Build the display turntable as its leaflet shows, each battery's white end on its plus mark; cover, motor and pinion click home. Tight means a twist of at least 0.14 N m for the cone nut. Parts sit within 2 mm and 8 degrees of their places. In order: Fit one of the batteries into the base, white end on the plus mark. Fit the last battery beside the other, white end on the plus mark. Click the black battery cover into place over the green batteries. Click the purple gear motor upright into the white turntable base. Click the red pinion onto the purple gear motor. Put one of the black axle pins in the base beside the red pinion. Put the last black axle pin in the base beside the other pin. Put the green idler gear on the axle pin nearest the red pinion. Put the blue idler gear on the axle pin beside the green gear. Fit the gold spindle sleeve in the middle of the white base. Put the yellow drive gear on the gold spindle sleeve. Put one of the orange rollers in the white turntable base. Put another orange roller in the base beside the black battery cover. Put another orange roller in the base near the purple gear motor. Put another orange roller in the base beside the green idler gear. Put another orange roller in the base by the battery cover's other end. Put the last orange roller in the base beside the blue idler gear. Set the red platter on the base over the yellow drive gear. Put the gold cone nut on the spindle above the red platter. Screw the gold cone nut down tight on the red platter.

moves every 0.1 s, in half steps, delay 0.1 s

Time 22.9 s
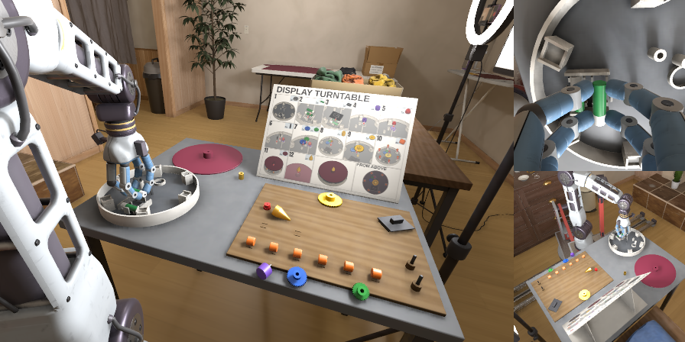C529 R429590386501600500533499594010t518488646i518513646m482512647r482487647e445500296

R500508500
hold
hold
R502502501500498500500
R499504502499494497500
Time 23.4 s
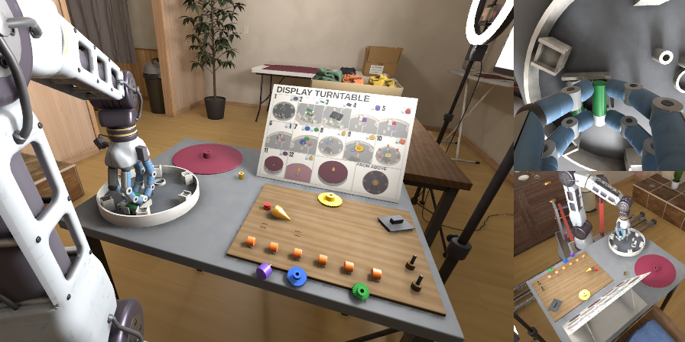C529 R429592386501600500534500594010t518488646i518513646m482512647r482487647e444500297

R499506502500494496500
R500508500499496497500
R500510500
R500510500
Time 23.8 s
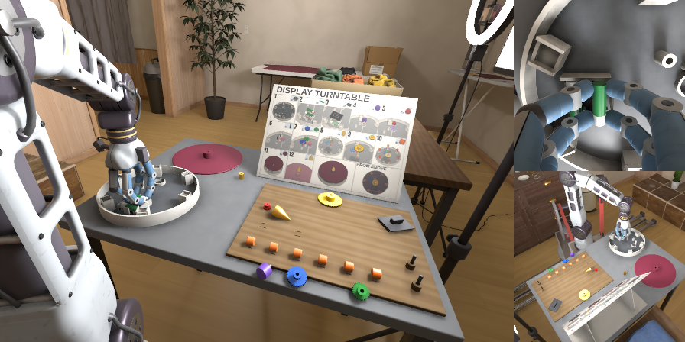C529 R429594386503600499530500595009t518488646i518513646m482512647r482487647e444500298

R500510500
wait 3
Rt500502499i500497499m500496498r500505498
Rt501500500i500499500m500499500r500501500
Rt500499500i500501500m500501500r500499500
hold
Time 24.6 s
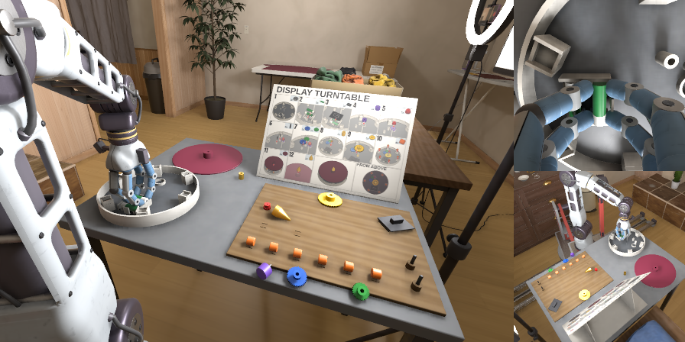C529 R429594386503600499530500595010t519487646i518514646m482513647r482486647e444500299

R498504499t500499500i500501500m500501500r500499500
R498502499t500498500i500502500m500501500r500499500
R500494500t500496500i500503500m500503500r500497500
R500486500501502503500i500503500
R500480500502504505500t500497500r500498500
